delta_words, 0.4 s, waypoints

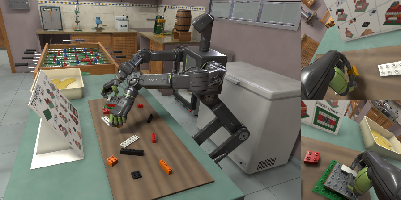R -229 539 1166, -2 100 -7, -100 -2 7, 4, tips 17 33 106, 18 60 108, 7 45 63, -10 43 56, -22 42 51. L -130 533 857, 0 100 1, 56 -1 83, 8, tips 17 -30 107, 18 -62 108, 6 -45 63, -11 -43 56, -22 -42 51. Base. Camera 581, 2 42 91, 100 -4 0

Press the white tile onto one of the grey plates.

R down 2 tipaway 0 close 4t500504498i501494497m500500500r500500500l500500500 L right 0 close 8t500495497i501505497m500500501r500500500l500500500 B500500500
